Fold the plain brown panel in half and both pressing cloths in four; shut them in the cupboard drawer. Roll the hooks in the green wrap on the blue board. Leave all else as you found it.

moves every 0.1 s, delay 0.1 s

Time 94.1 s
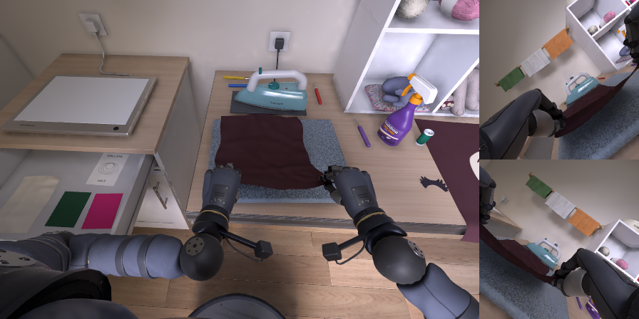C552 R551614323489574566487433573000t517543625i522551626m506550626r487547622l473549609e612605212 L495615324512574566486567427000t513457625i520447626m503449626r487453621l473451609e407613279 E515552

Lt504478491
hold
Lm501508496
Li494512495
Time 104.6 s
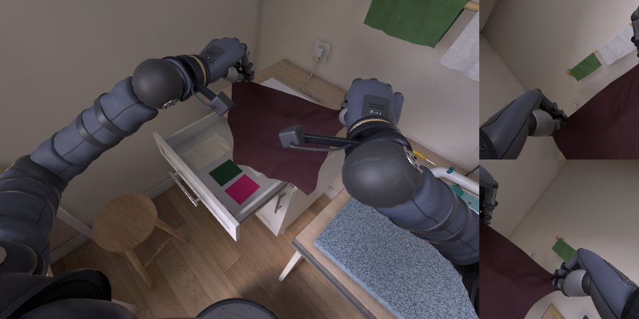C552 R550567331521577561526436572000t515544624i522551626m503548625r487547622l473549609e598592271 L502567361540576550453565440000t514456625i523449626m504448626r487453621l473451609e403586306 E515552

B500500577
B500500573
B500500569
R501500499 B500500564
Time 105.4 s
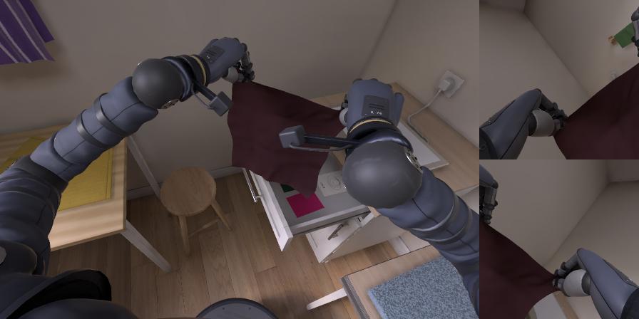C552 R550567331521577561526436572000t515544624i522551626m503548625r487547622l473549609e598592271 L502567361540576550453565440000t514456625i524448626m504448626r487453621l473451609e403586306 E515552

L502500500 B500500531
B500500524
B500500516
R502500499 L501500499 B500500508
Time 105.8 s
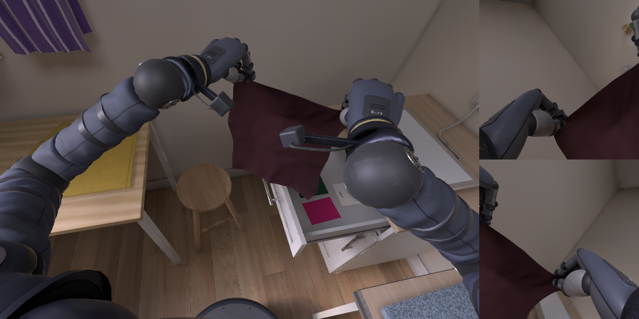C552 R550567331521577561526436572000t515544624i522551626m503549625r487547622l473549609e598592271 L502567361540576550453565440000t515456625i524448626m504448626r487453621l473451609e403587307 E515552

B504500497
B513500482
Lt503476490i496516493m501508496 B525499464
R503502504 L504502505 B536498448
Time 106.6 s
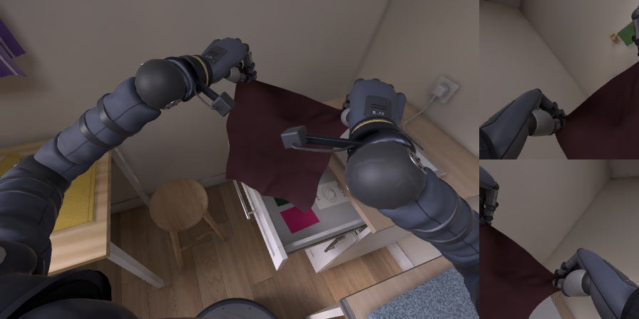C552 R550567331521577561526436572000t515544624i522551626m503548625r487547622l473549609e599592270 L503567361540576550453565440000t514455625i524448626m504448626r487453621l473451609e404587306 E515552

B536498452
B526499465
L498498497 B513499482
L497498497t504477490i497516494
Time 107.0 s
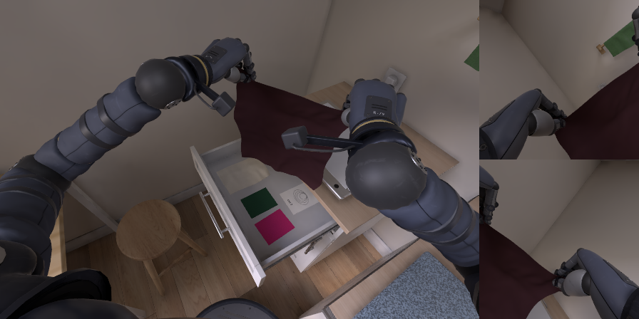C552 R550568331521577561526436572000t515544624i522552626m503549625r487547622l473549609e598592270 L503568361540577550453564440000t514456625i523448626m504448626r487453621l473451609e403587306 E515552

R496498496 L495497495
Lt503479491i496514494
L500500500
hold
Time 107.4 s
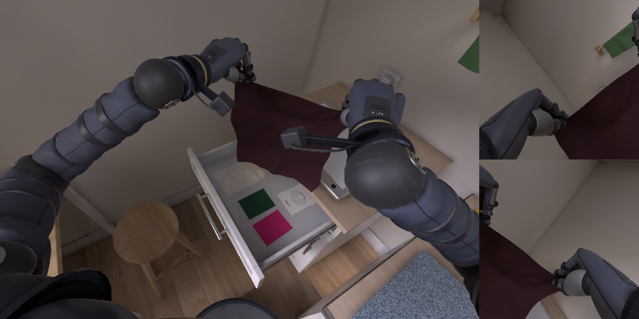C552 R550567331521576561526436572000t515544624i522552626m503549625r487547622l473549609e599593272 L503567361540576551453565440000t515457625i526451625m504448627r487453621l473451609e404587308 E515552

hold
R500499499 Lt503479491
hold
hold
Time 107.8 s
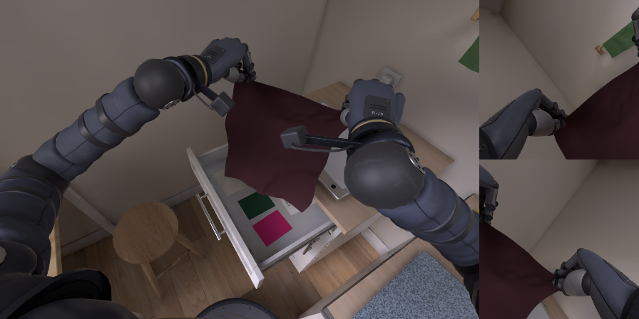C552 R550567331521577561526436572000t515544624i522552626m503549625r487547622l473549609e598593271 L503567361540576551453565440000t514455624i525449626m504448626r487453621l473451609e403587307 E515552

hold
E497500
E480503
E453507
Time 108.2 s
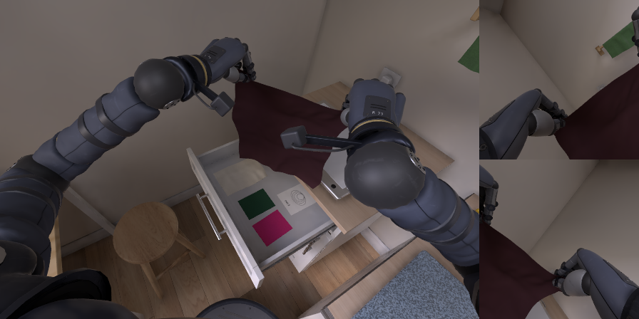C552 R550567331521577561526436572000t515544624i522552626m503549625r487547622l473549609e598593271 L502567361540576551453565440000t514455624i525449626m504448626r487453621l473451609e403587306 E515552

E429510
E425511
E444508
hold
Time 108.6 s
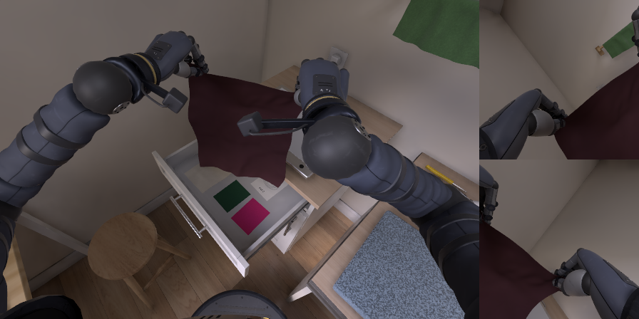C554 R524567341506577564508436576000t515544624i522552626m503549625r487547622l473549609e586592294 L471566359527576559468565431000t514455624i525449626m504448626r487453621l473451609e387586283 E501554

hold
hold
hold
hold
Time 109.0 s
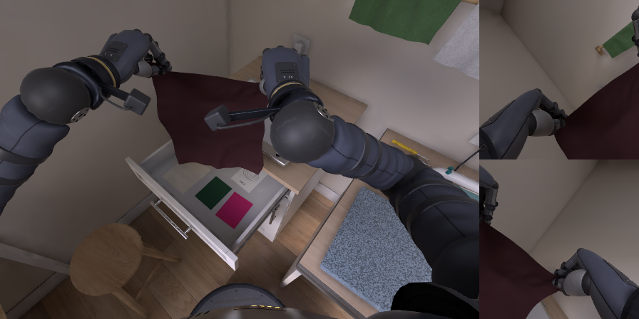C555 R512566344499577564500436577000t515544624i522552626m503549625r487547622l473549609e578591303 L457566356521576561476565428000t514455624i525449626m504448626r487453621l473451609e382586271 E495555

hold
hold
hold
hold
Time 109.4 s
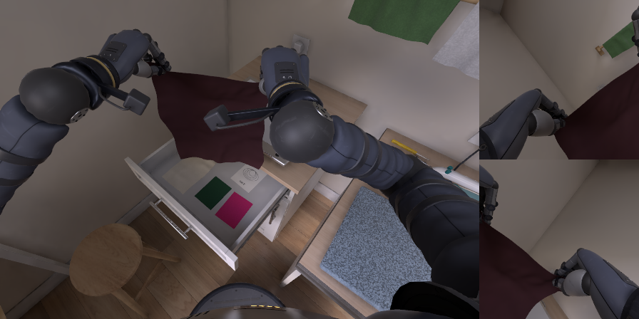C555 R512566344499577564500436577000t515544624i522552626m503549625r487547622l473549609e578591303 L457566356521576561476565428000t514455624i525449626m504448626r487453621l473451609e382586271 E495555

hold
hold
hold
hold
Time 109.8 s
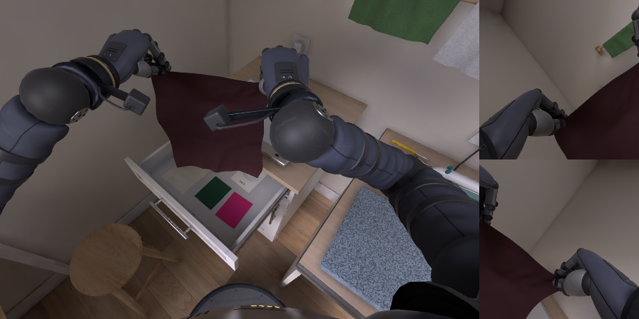C555 R512566344499577564500436577000t515544624i522552626m503549625r487547622l473549609e578591303 L457566356521576561476565428000t514455624i525449626m504448626r487453621l473451609e382586271 E495555

hold
hold
hold
hold
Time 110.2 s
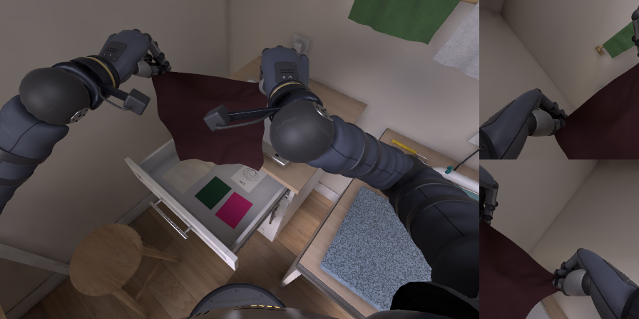C555 R512566344499577564500436577000t515544624i522552626m503549625r487547622l473549609e578591303 L457566356521576561476565428000t514455624i525449626m504448626r487453621l473451609e382586271 E495555

R499501500499503500500 L502501506499503500500
R499501501498506500500 L504501511499506501500
R498501502498507500500e484503504 L504502514498507501500
R498502502498507500500e479510499 L504502515498507501500
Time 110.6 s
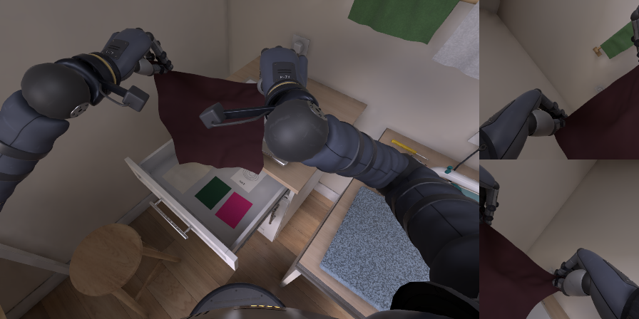C555 R512567344502578563503437577000t515544624i522552626m503549625r487547622l473549609e575591304 L458566358523577560472564428000t514455624i525449626m504448627r487453621l473451609e382585272 E495555

R497501501499506501500e468524490 L505502514498507501500
R498501500498507501500e459533482 L505501513499507501500
R499503501498507500500e462527482 L505501513499507501500
R499503501498507500500e471516487 L504501514498507501500
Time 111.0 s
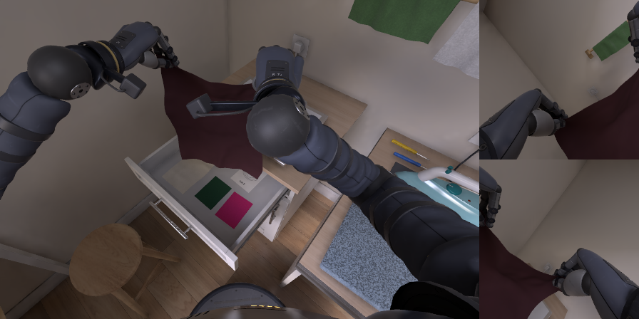C555 R511567344507579560512439579000t515544624i522552626m503548625r487547622l473549609e562600301 L460567364527579555464561430000t514455624i525449626m504448627r487453621l473451609e383581275 E495555

R500502502498507500500e474510490 L505501514498507501500
R500502502498507500500e474509490 L506502514498508501500
R499502501498507500500e476507491 L505502514498507501500
R498501501498507500500e477505491 L504501514499507501500
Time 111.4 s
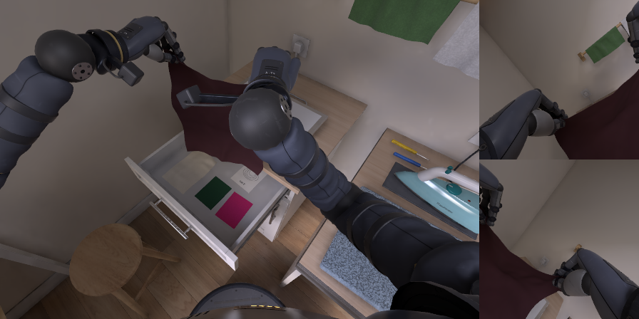C555 R511568345513581557520442579000t515545624i522552626m503548625r487547622l473549609e550606295 L463568370532581549455558432000t514455624i525449626m504447627r487453621l473451609e384578279 E495555

R498501501499507500500e479504492 L505501513499507501500
R499502501498507500500e480503493 L505502513498507502500
R499502501498507500500e481502493 L505502514498507502500
R499502502498507500500e482501493 L506502514499507501500
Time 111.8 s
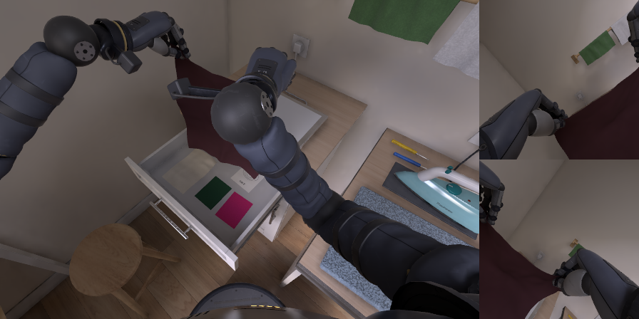C555 R511569345518583553528444578000t515545624i522552626m503548625r487547622l473549609e541608292 L465569376535583543447556436000t514455624i525449626m504447627r487453621l473451609e387575284 E495555

R499502501498507500500e483500494 L505502514499507501500
R499501501498507500500e485500495 L504501513499507501500
L503501508
L501500502499501500500
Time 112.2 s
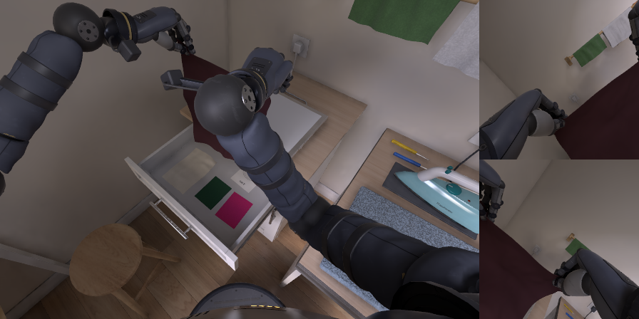C555 R510570346523585548536447577000t516545624i522552626m503548625r487547622l473549609e534608289 L467570381538585538440553441000t513455624i525450626m504447627r487453621l473451609e392573290 E495555

R500500499
hold
hold
hold
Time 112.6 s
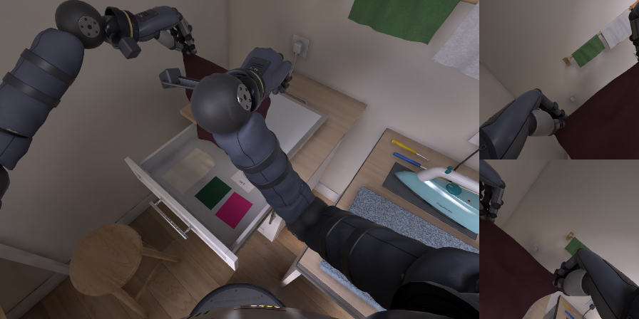C555 R510570346524585547537447576000t516545624i522552626m503548625r487547622l473549609e533608289 L467570382538585537439553441000t513455624i525450626m504447627r487453621l473451609e393573290 E495555

hold
R500503500e499504500 L500504500e500504500
R500510500e499511500 L500511500e500511500
R500518500e500518499 L500518500e500518500
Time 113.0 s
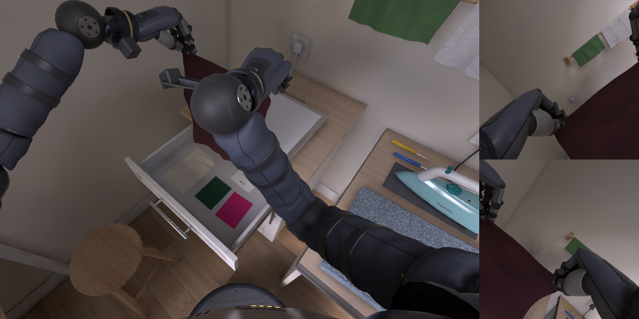C555 R510570346524585548537447576000t516545624i522552626m503548625r487547622l473549609e533609289 L467570382538585537439553441000t513455624i525450626m504447627r487453621l473451609e392574290 E495555

R500524500e501523497 L500524500e500522499
R500526500e502524497 L500525500e500523499
R501523499e501522499 L500523500e500522500
R501521499e500521500 L500520500e500521500
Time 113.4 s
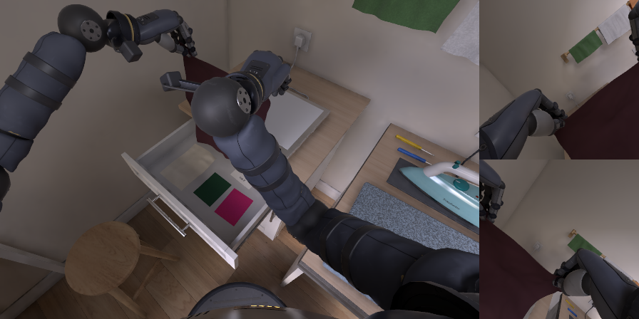C555 R510572346524585547537447576000t516545624i522552626m503548624r487547622l473549609e534609288 L467572382538585537439553441000t513455624i525450626m504447627r487453621l473451609e393573290 E495555

R500520500e499520501 L500520500e500520500
R500520500e499520501 L500520500e500520500
R500521500e500521500 L500521500e500521500
R500521500e500521500 L500521500e500521500
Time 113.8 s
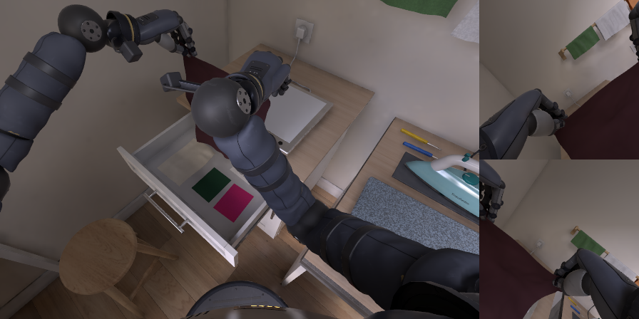C555 R510572346524585547537447576000t516545624i522552626m503548624r487547622l473549609e534609288 L467572382538585537439553441000t513455624i525450626m504447627r487453621l473451609e392573290 E495555

R500519500e499520501 L500518500e500520500
R501513499e497516504 L500513500e500517502
R501506499e498509504 L500506500
hold
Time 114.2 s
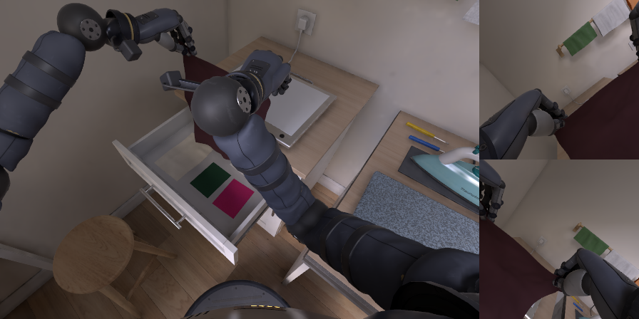C555 R510571346524585547537447576000t516545624i522552626m503548624r487547622l473549609e533608289 L467571382538585537439553441000t513455624i525450626m504447627r487453621l473451609e393573290 E495555

L500499499
hold
hold
hold
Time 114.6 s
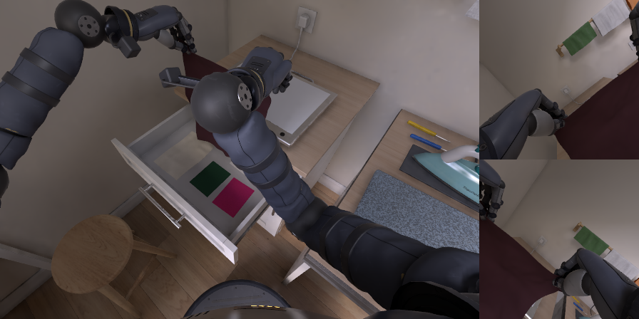C555 R510570346524585547537447576000t516545624i522552626m503548624r487547622l473549609e533608289 L467570382538585537439553441000t513455624i525450626m504447627r487453621l473451609e392572290 E495555

hold
R500500500
hold
hold
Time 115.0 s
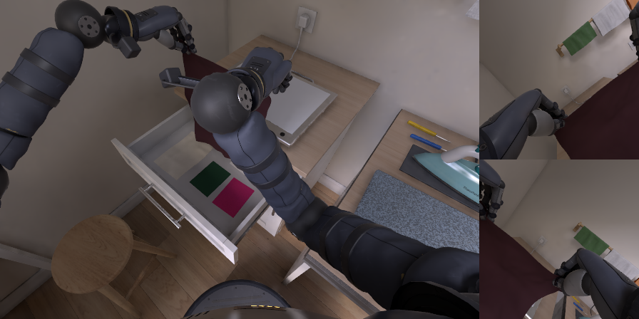C555 R510570346524585547537447576000t516545624i522552626m503548624r487547622l473549609e533608289 L467570382538585537439553441000t513455624i525450626m504447627r487453621l473451609e393572290 E495555

hold
R503503502500496501500e512502501 L503504503
R506507505500491501500e525504503 L505507506
R509510508500489500500e531505503 L508509508
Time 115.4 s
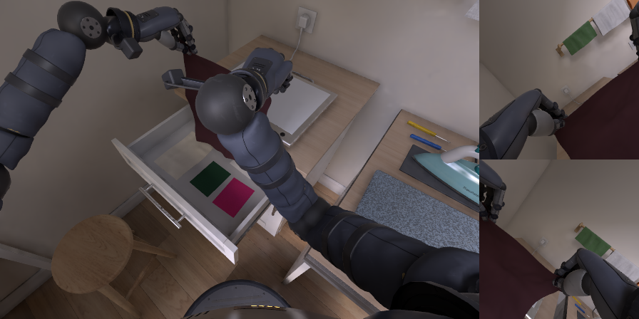C555 R511571347521585548534447578000t516545624i522552626m503548624r487547622l473549609e535608290 L468571383538585537439553441000t513455624i525450626m504447627r487453621l473451609e393573291 E495555

R509509508500489500500e528507499 L508509508
R508508507500489500500e523508494 L506509508
R505509505500490500500e519509491 L504509507
R502509501500494501500 L501509502
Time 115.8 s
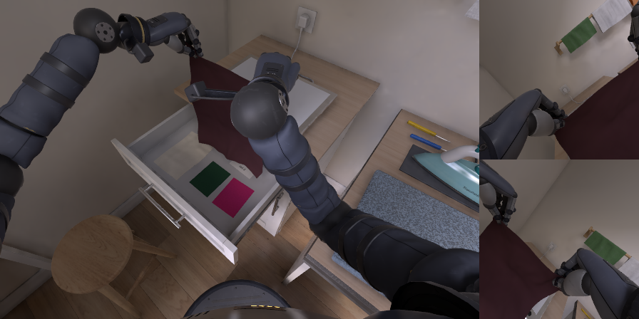C555 R514575350513585551521447582000t516545624i522552626m503548624r487547622l473549609e546611289 L471575386538585536439553441000t513455624i525450626m504447627r487453621l473451609e396574292 E495555

R499510497 L498509497
R496510495 L495509494
R495510494 L494510494
R495510494 L495510495
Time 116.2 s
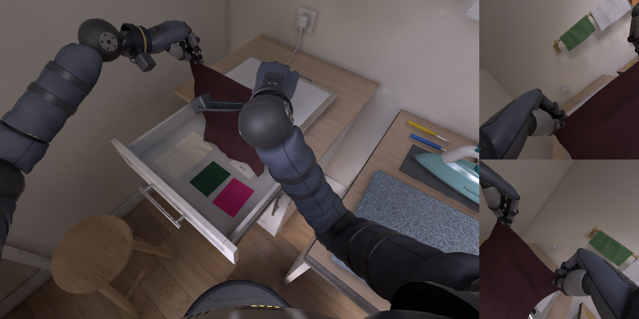C555 R513579349511585552519447583000t516545624i522552626m503548624r487547622l473549609e549614285 L470579385538585537439553441000t513455624i525450626m504447627r487453621l473451609e396576291 E495555

R495510494 L496510495
R494508492 L494508492
R492506490 L491506490500501501500
R490505489 L490505488
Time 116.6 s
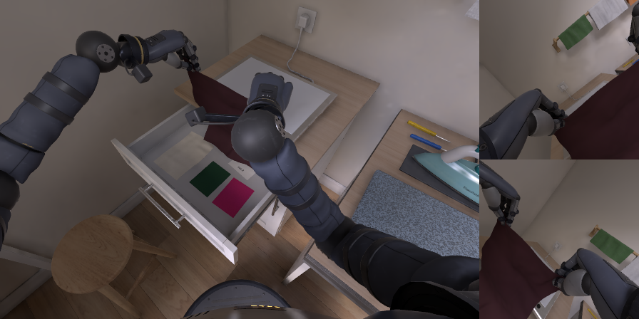C555 R510583345511585552519447583000t516545624i522552626m503548624r487547622l473549609e549616281 L467583382538585537439553441000t513455624i525450626m504447627r487453621l473451609e392579287 E495555

R490505488499500500500 L491505488t504477490i495515494m501510495
R491505489 L491505489t504479491i495513494
R492506489 L491506489
R491506489499499500500 L491505489
